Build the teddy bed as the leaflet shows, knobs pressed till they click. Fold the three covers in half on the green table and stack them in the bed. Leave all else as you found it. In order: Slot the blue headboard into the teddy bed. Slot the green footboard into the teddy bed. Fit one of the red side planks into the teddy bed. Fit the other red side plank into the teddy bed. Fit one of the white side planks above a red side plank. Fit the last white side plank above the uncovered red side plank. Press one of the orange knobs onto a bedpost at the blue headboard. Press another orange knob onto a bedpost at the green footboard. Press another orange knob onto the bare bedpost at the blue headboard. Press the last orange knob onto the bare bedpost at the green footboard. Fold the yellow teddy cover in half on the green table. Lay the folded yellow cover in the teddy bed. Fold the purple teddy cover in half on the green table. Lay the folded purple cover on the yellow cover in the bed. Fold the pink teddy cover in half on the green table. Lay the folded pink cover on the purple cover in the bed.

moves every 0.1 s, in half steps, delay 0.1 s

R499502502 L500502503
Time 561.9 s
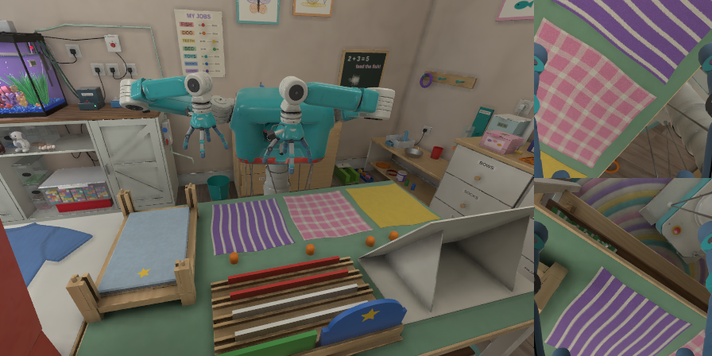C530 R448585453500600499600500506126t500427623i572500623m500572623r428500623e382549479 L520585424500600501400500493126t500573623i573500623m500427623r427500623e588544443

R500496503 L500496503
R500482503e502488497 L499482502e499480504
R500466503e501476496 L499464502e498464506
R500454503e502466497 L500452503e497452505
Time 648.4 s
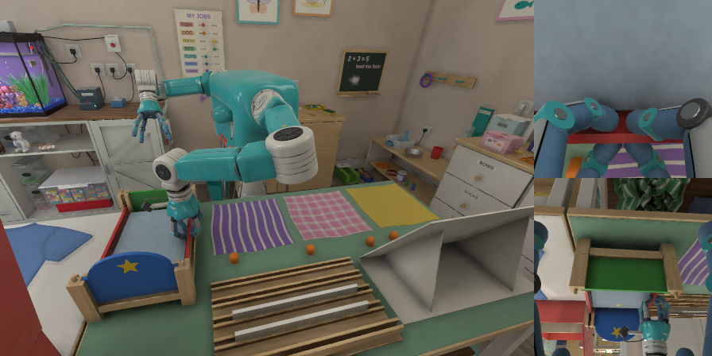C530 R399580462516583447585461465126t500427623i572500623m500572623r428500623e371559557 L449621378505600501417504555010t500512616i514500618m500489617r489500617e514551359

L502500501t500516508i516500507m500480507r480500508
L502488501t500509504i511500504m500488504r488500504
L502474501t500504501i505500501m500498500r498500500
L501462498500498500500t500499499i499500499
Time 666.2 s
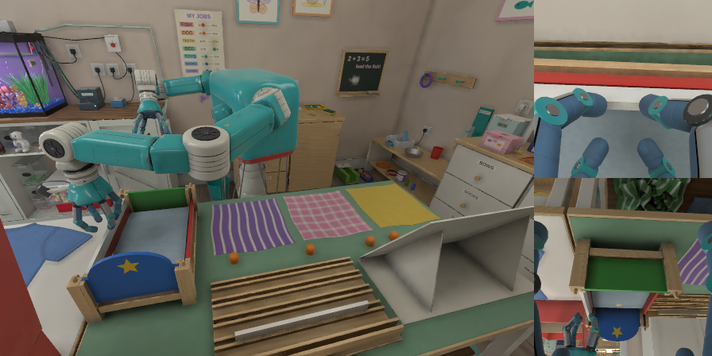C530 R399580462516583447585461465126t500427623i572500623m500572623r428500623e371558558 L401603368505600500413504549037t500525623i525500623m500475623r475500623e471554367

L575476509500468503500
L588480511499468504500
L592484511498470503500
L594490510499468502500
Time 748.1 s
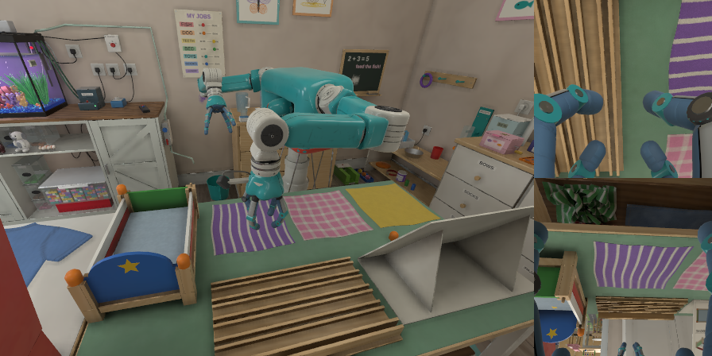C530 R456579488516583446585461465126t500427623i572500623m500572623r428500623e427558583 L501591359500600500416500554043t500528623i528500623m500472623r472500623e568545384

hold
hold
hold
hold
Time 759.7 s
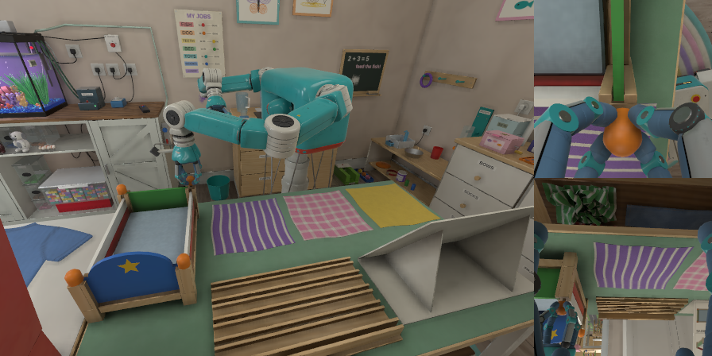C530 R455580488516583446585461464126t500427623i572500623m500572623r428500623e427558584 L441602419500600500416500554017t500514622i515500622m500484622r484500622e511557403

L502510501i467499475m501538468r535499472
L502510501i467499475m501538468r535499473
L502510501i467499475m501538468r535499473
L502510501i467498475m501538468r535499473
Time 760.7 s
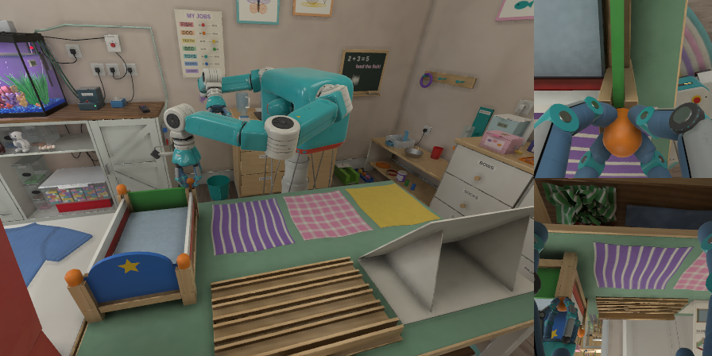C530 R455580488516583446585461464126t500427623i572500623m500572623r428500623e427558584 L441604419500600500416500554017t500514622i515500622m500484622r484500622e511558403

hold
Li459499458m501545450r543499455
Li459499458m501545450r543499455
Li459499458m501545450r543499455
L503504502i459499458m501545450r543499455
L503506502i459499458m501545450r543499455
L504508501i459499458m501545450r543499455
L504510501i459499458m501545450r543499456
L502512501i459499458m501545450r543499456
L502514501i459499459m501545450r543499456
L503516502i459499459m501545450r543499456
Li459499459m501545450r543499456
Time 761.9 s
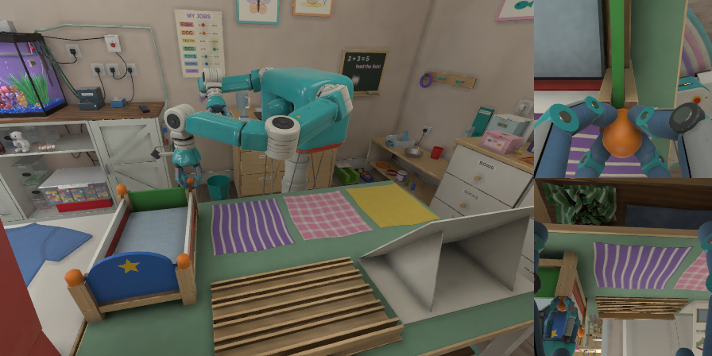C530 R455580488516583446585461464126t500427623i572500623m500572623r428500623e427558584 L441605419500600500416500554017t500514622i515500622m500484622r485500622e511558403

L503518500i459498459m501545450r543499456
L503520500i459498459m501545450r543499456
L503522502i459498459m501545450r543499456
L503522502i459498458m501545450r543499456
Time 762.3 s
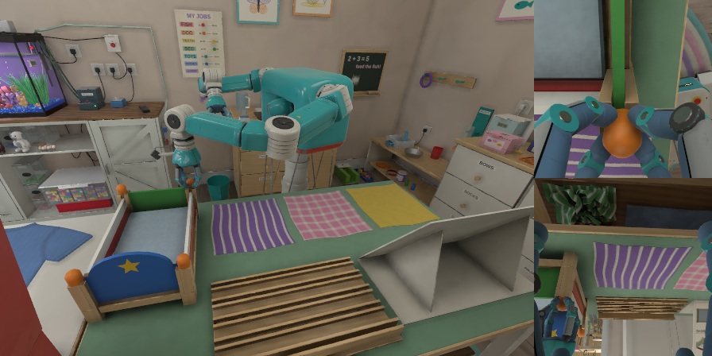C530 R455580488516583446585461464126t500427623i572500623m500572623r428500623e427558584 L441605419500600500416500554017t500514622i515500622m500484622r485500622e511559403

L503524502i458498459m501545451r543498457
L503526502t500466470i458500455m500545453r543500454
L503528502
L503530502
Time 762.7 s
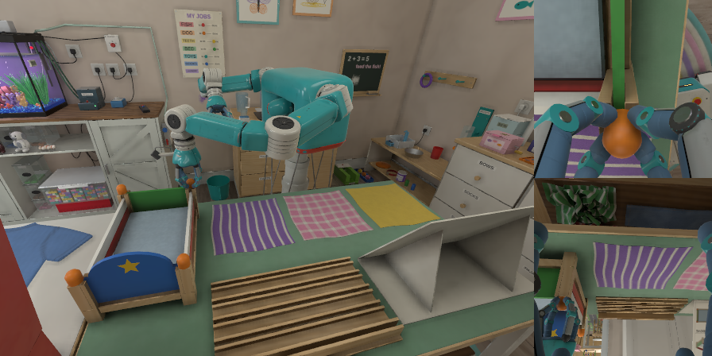C530 R455579488516583446585461464126t500427623i572500623m500572623r428500623e427558584 L441605419499600500416500554017t500514622i515500621m500484622r485500622e511559403

hold
hold
L503524502
L503520502
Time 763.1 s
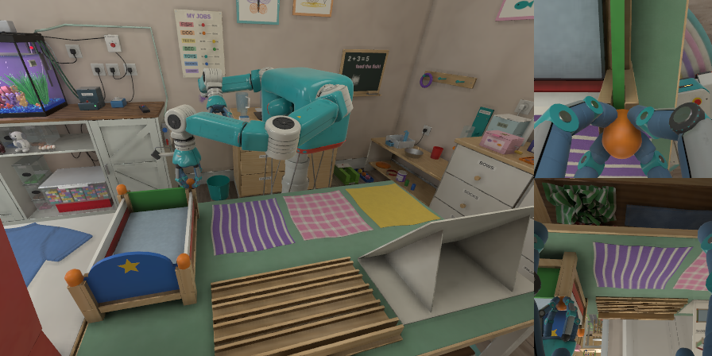C530 R456579488516583446585461464126t500427623i572500623m500572623r428500623e427558584 L441605419499600499416499554017t500514622i515500621m500484622r485500621e511559403

L503516502
L503512502
L503508502
L503504502
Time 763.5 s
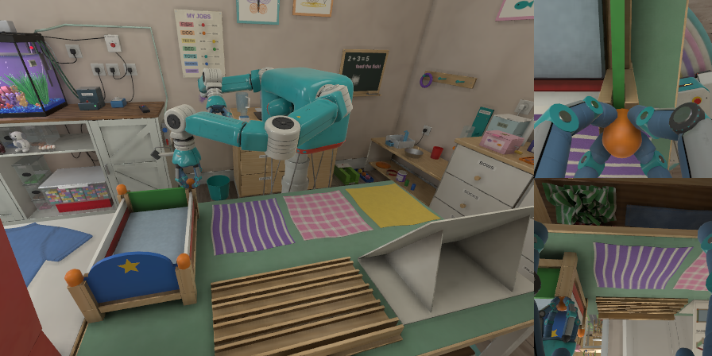C530 R455580488516583446585461464126t500427623i572500623m500572623r428500623e427558584 L441605419500600500416500554017t500514622i515500621m500484622r485500621e511559403

L503500502
L503496502
hold
hold
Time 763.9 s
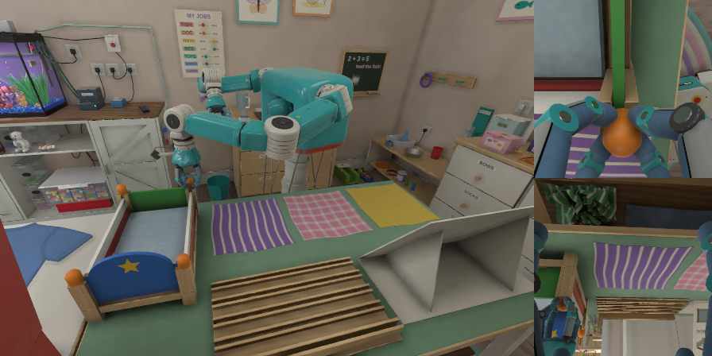C530 R455580488516583446585461464126t500427623i572500623m500572623r428500623e427558584 L441605419500600500416500554017t500514622i515500622m500484622r485500622e511558403

L502500501
hold
hold
hold
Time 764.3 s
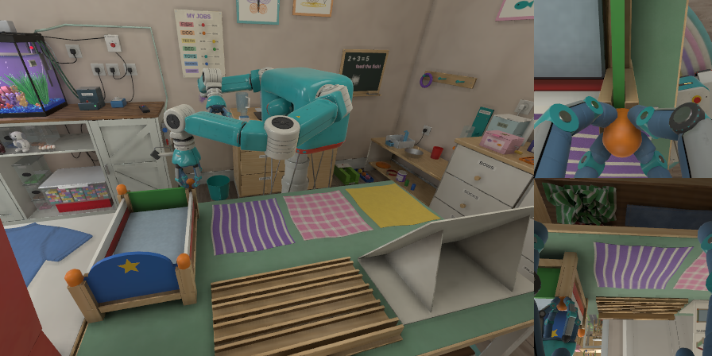C530 R455579488516583446585461464126t500427623i572500623m500572623r428500623e427558584 L441605419500600500416500554017t500514622i515500621m500484622r485500622e511558403

Lt500477485i469500477m500533476r532500477
Lt500496498i493500497m500507497r507500497
Lt500501500i501500500m500499500r499500500
Lt500502500i502500500m500498500r498500500
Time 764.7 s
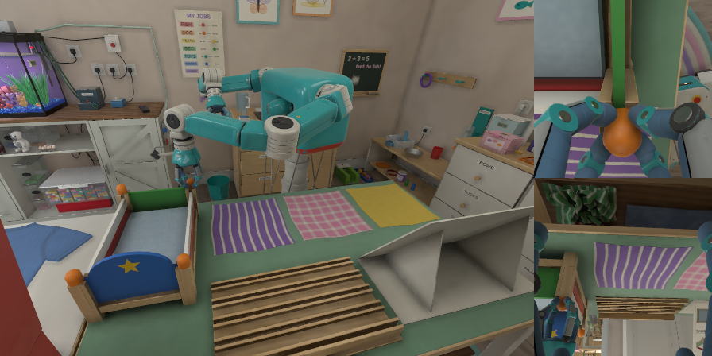C530 R455580488516583446585461464126t500427623i572500623m500572623r428500623e427558584 L441605419500600500416500554018t500515622i515500622m500483623r484500622e511558403

Lt500503499i502500499m500497499r498500499
Lt500506500i505500500m500495500r495500500
Lt500511500i511500500m500490500r489500500
Lt500510501i510500501r490500501
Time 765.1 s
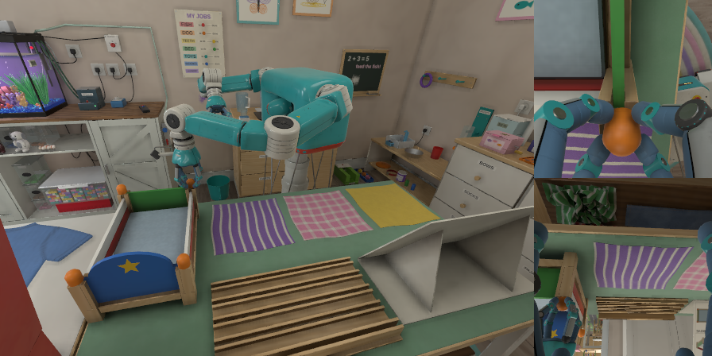C530 R455580488516583446585461464126t500427623i572500623m500572623r428500623e427558584 L441605419500600500416500554026t500519622i519500622m500480622r481500622e511558403

Lt500506501r493500501
hold
Lm500499500
hold
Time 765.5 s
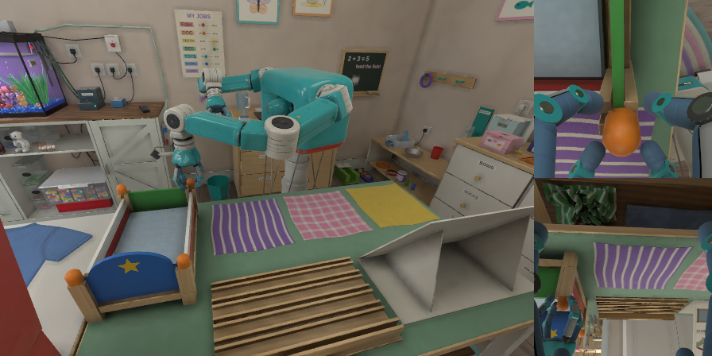C530 R455580488516583446585461464126t500427623i572500623m500572623r428500623e427558584 L441605419500600500416500554044t500528623i528500623m500471623r472500623e511558403

hold
R499502502500496503500t500507500i494500500m500494500r506500500 L503492502
R493504503500490503500t500512500i488500500m500488500r512500500 L504480501
R487504505501484506500t500511500i489500500m500489500r511500500 L503470500
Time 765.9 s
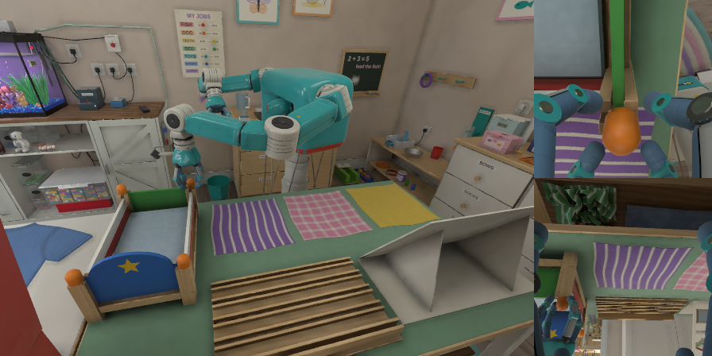C530 R455580488516583447586461465126t500429623i571500623m500571623r429500623e427558584 L441604419500600500416500554044t500528623i528500623m500471623r471500623e511558403

R481506506501478508500t500509499i490500499m500490499r510500499 L500464503
R478506507501472508500t500506500i490500500m500490500r510500500 L500456510
R475508507500468510500t500505500i489500500m500489500r511500500 L497454518
R474508509502468511500t500505500i488500500m500488500r512500500 L494468525500498500500
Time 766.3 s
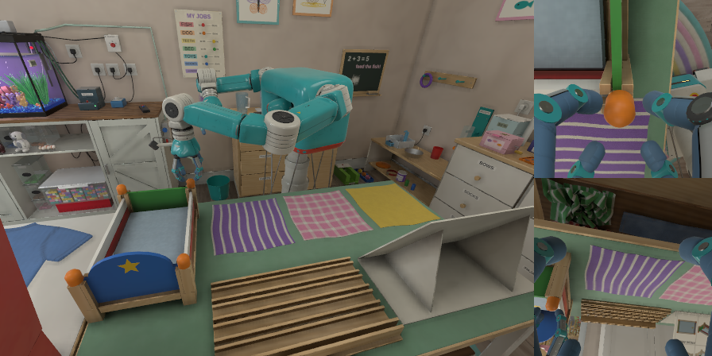C530 R451581489520585451592466479102t500442623i557500623m500557623r443500623e427558584 L441596420500600500416500554044t500528623i528500623m500471623r471500623e511554403

R475508507502468511500t500506500i489500500m500489500r511500500 L491486533500494500500
R475508507502468511500t500507500i489500500m500489500r511500500 L491496537500492500500
R475508507502468511500t500508500i488500500m500488500r512500500 L490500539500492500500
R475508507502468511500t500509500i488500500m500488500r512500500 L488500538500490500500
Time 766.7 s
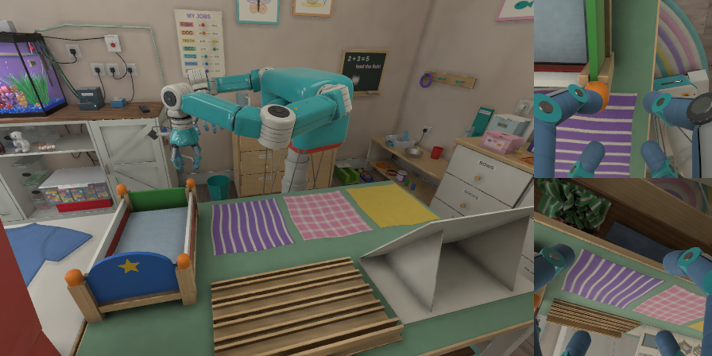C530 R445582491525587457596474503082t500449623i544500623m500544623r456500623e427557584 L439591426500600500414500551044t500528623i528500623m500471623r471500623e507552406

R475508507502468511500t500509500i488500500m500488500r512500500 L487502540500490500500
R475508507502468511500t500511500i494500500m500494500r506500500 L484502543500490500500
R475508507502468511500t500512500i495500500m500495500r505500500 L482502546502490501500
R475508507501468513500i499500500m500499500r501500500 L480502549502490501500
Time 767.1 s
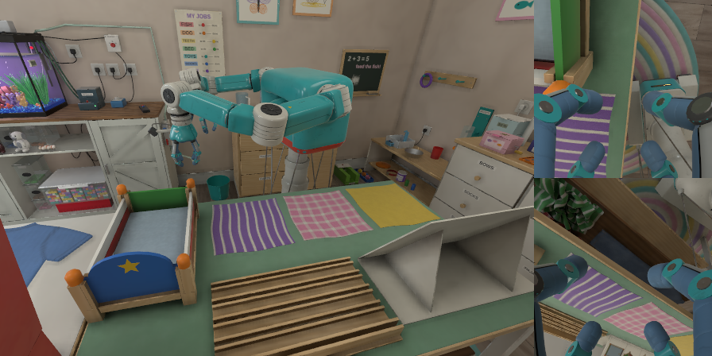C530 R439584493527590465595481526058t500460623i532500623m500532623r468500623e427556582 L436591435500600500410500544044t500528623i528500623m500471623r471500623e502552411

R475508507501468513500t500510497i482500494m500482494r518500494 L479502551500490500500
R474508509502468511500t500503500i498500500m500498500r502500500 L478502553499490502500
R473508508502468511500t500511497i485500495m500485495r515500495 L475502556499490502500
R475508507502468511500t500500501i507500502m500507502r493500502 L478504553500492500500
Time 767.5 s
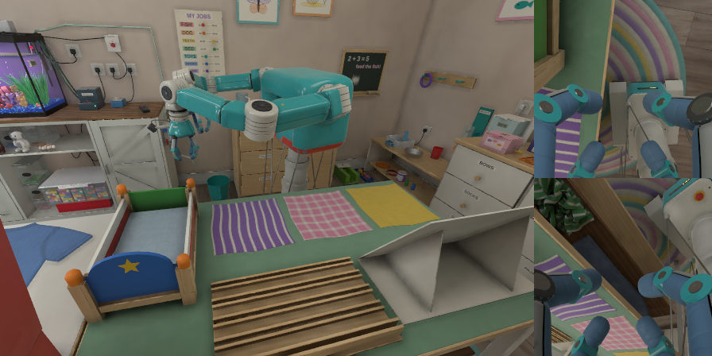C530 R433585494527592473587489548037t500471622i522500621m500522621r478500621e427555579 L431591446500600500407500537044t500528623i528500623m500471623r471500623e497551419

R475508507502468511500 L480502545500494500500
R475508507502468511500 L485502536500494500500
R475508507502470511500 L492502526500496500500
R475508507502468511500 L497502515
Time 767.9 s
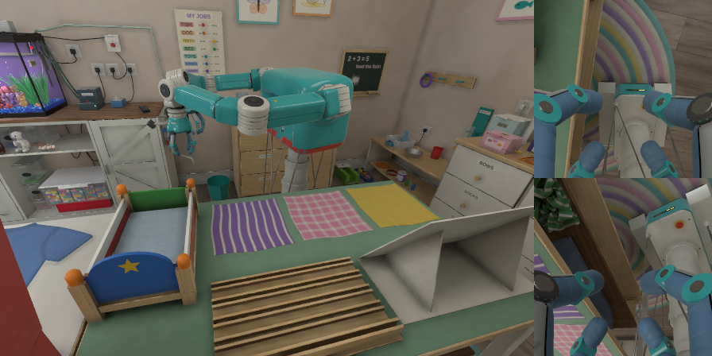C530 R427587496525595481573494568041t500472623i527500623m500527623r473500623e428553576 L426592456500600500405500532044t500528623i528500623m500471623r471500623e491550428

R475508507502468511500
R477508505502468511500
R477506508501468513500
R477506508501468513500
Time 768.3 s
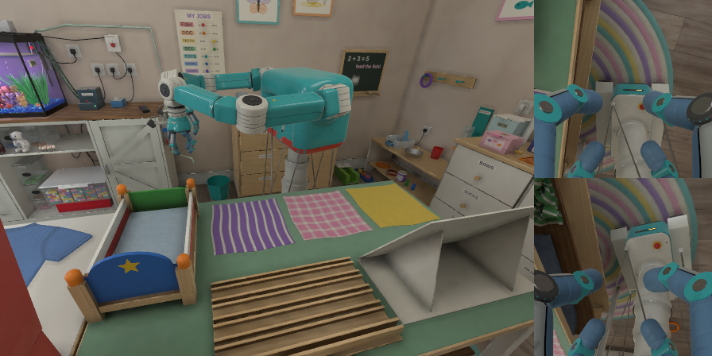C530 R421588497521597488555499583044t500472623i528500623m500528623r472500623e428551573 L425592458500600500405500531044t500528623i528500623m500471623r471500623e491550429

R475508507502470511500
R475508507502468511500
R475508507502468511500
R475508507502468511500
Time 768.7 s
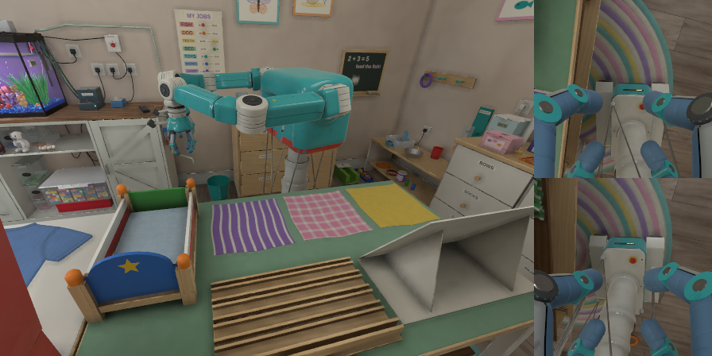C530 R416590499515599493533502594044t500472623i528500623m500528623r472500623e428550572 L425592458500600500405500531044t500528623i528500623m500471623r471500623e491550429

R477508508502468511500
R477508508502468511500
R475508507502468511500
R478506507502472511500
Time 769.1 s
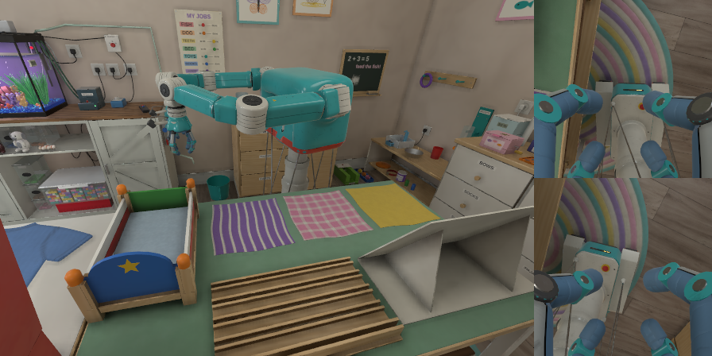C530 R410591501507600498509502600044t500472623i528500623m500528623r472500623e429549571 L425592458500600500405500531044t500528623i528500623m500471623r471500623e491550429

R483506507501476508500
R487504505501482506500
R490504503501488506500
R496502502500492503500
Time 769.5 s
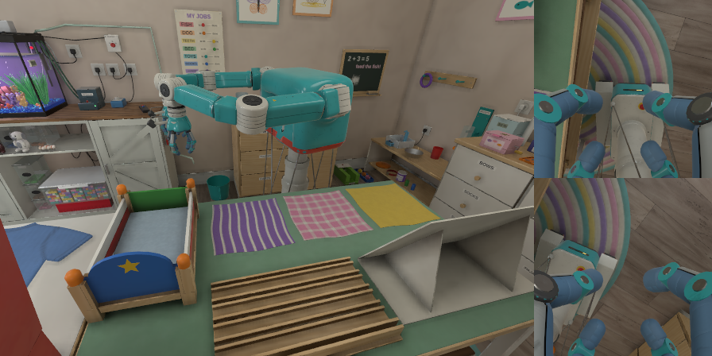C530 R405592502501600500491500600044t500472623i528500623m500528623r472500623e429548571 L425592458500600500405500531044t500528623i528500623m500471623r471500623e491550429

hold
hold
hold
B497500500
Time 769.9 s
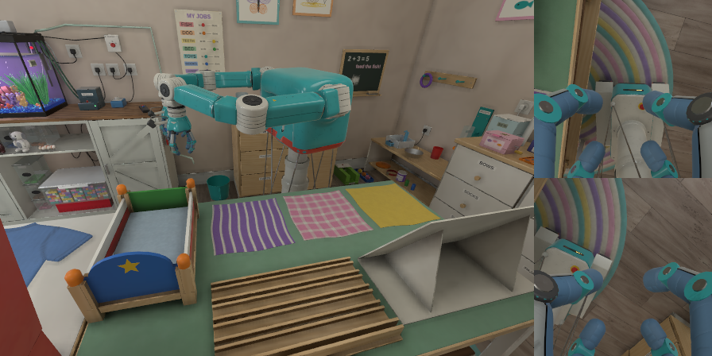C530 R404592502500600500487500599044t500472623i528500623m500528623r472500623e429548571 L425592458500600500405500531044t500528623i528500623m500471623r471500623e491550429

B489500500
B477500500
B465500498
B456501496
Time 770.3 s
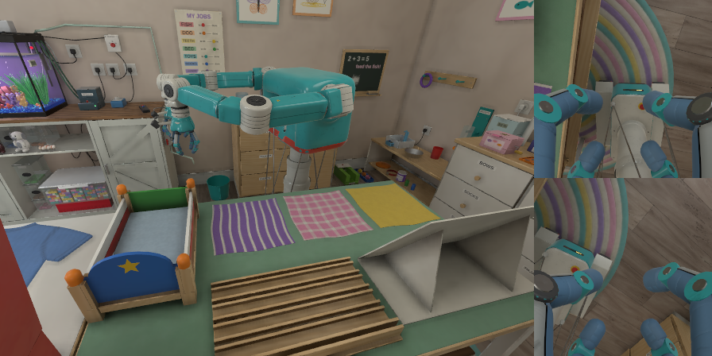C530 R409593503501600500487500599044t500472623i528500623m500528623r472500623e433548572 L430592459500600500405500531044t500528623i528500623m500471623r471500623e496550431

B448501496
L500502500 B441501497
B437501497
B436501497
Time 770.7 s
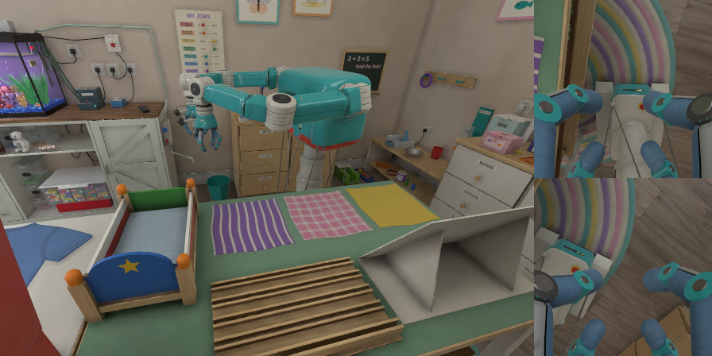C530 R429593513501600500487500599044t500472623i528500623m500528623r472500623e454548582 L450592469500600500405500531044t500528623i528500623m500471623r471500623e516550440

B438501498
B441501499
B448501499
B456501499
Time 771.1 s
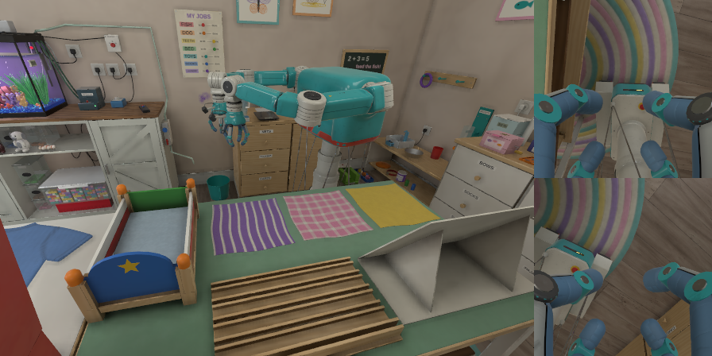C530 R454592525500600500488500599044t500472623i528500623m500528623r472500623e479548594 L475592480500600500405500532044t500528623i528500623m500471623r471500623e540550452

B466500500
B477500500
B490500500
B498500506
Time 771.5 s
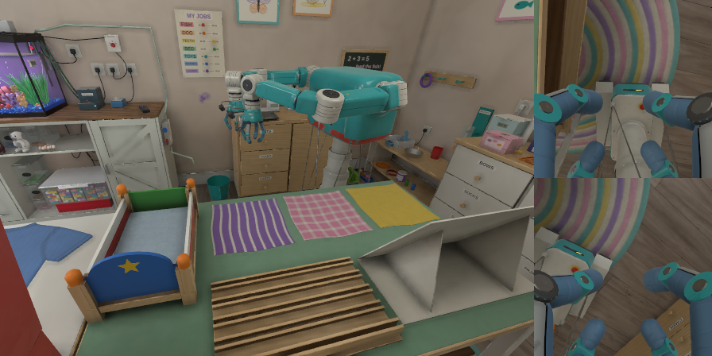C530 R469592532500600500488500599044t500472623i528500623m500528623r472500623e492548600 L490591487500600500405500532044t500528623i528500623m500471623r471500623e554550458

B500500519
R502502497 B501500537
L507498497 B501501551
B501503560
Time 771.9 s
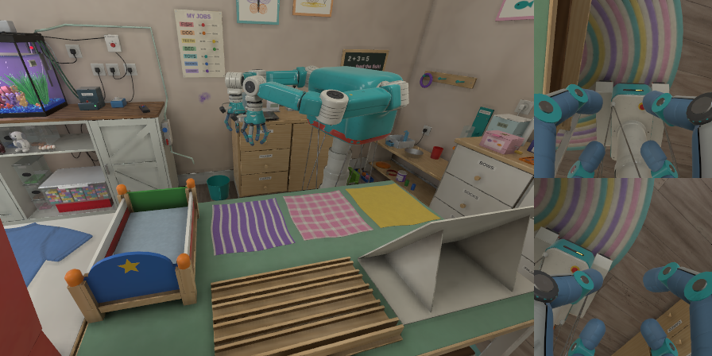C530 R470593526500600500483500599044t500472623i528500623m500528623r472500623e491548595 L493592482500600500404500527044t500528623i528500623m500471623r471500623e559550456

R500504497 L501504496500498500500 B500505568
R502502497 B500508571
B500511570
B500514566
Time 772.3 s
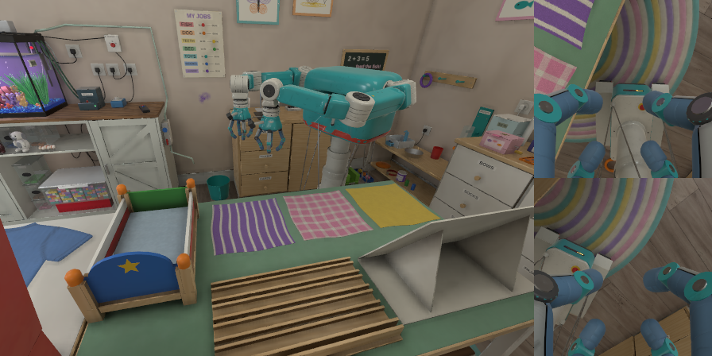C530 R478592501500600500464500593044t500472623i528500623m500528623r472500623e485548573 L509592463500600500400500507044t500528623i528500623m500471623r471500623e579550450

B501516563
B502519554
B502521540
R499502502 L499502502 B502523525
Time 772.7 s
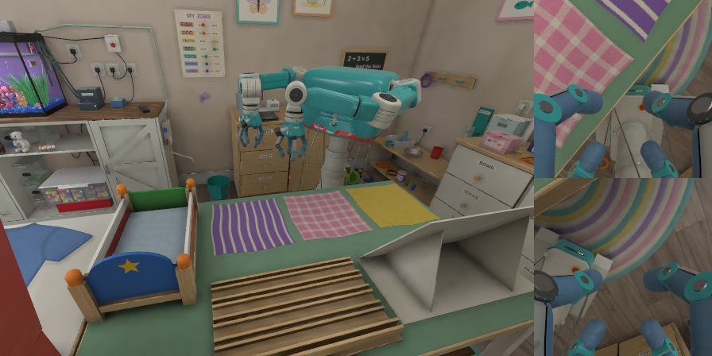C530 R490592480500600500447500585044t500472623i528500623m500528623r472500623e483548552 L527592448500600500401500489044t500528623i528500623m500471623r471500623e598550448

B502525509
R500500503
R500500503 L500500503 B502526500
B501526502
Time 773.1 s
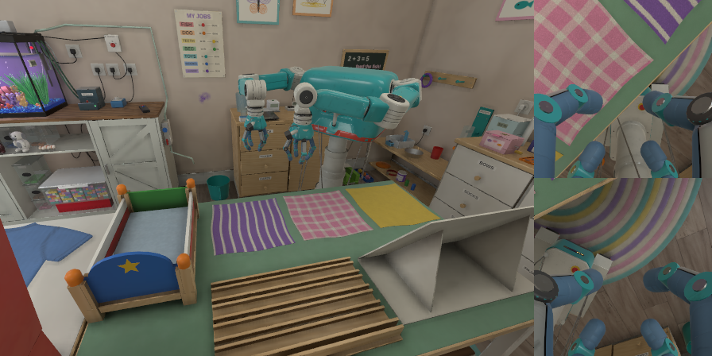C530 R493592474500600500443500582044t500472623i528500623m500528623r472500623e483548546 L532592444500600500401500484044t500528623i528500623m500471623r471500623e603550449

B501526505
B501526508
B502527510
B502527510
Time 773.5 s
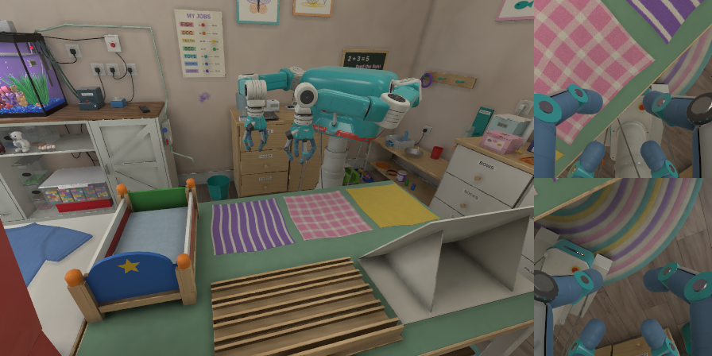C530 R493593473500600500442500582044t500472623i528500623m500528623r472500623e483548545 L533592444500600500402500483044t500528623i528500623m500471623r471500623e604550449

B502528508
B501528509
B501529511
B501529515
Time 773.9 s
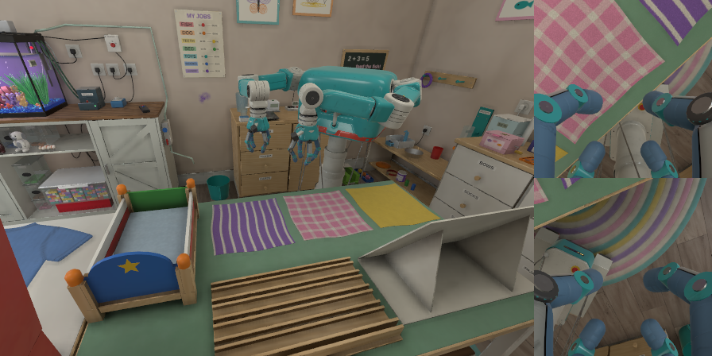C530 R496593470500600500440500580044t500472623i528500623m500528623r472500623e483548541 L536592441500600500402500480044t500528623i528500623m500471623r471500623e607550449

B502529517
B502530515
B501531512
B501532513
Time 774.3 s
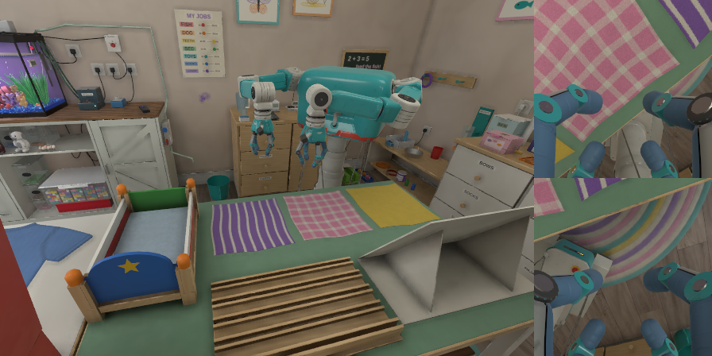C530 R500593464500600500436500577044t500472623i528500623m500528623r472500623e483548535 L542592438500600500403500474044t500528623i528500623m500471623r471500623e612550449

L502500504 B501532520
B501533518
B500534516
B500534518
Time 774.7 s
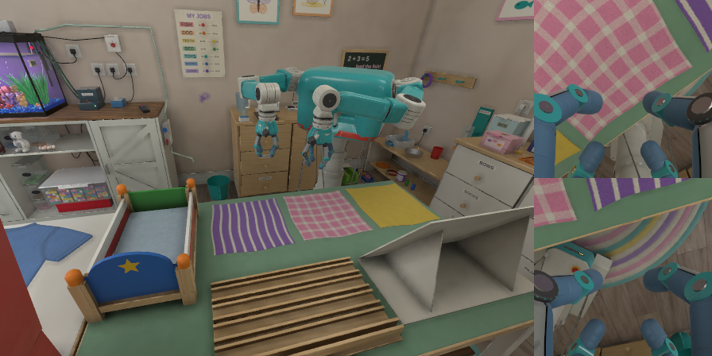C530 R504593459500600500432500574044t500472623i528500623m500528623r472500623e484548529 L547592435500600500405500470044t500528623i528500623m500471623r471500623e617550450

B500535521
B501536519
B501537515
B500538509
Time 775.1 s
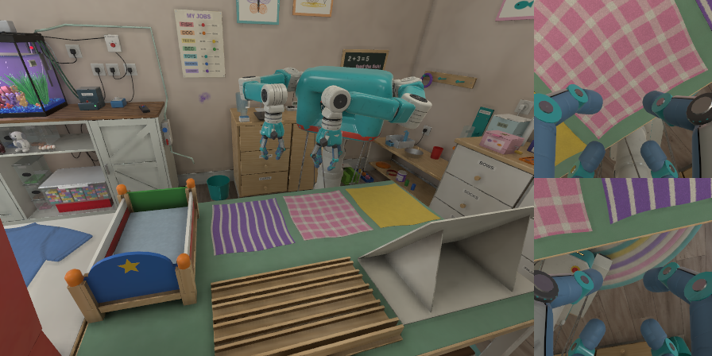C530 R510592453500600500428500569044t500472623i528500623m500528623r472500623e485548522 L554592432500600500407500464044t500528623i528500623m500471623r471500623e623550451

B500539510
B500539516
B499539513
B499540512
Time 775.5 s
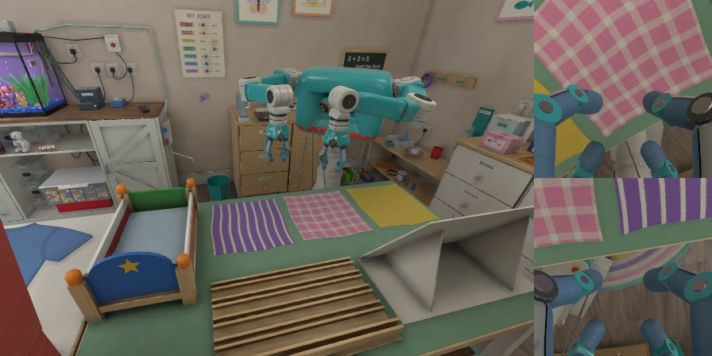C530 R513592450500600500425500566044t500472623i528500623m500528623r472500623e486548517 L558592430500600500408500460044t500528623i528500623m500471623r471500623e626550451

B499540517
B500541513
B500542509
B499543504
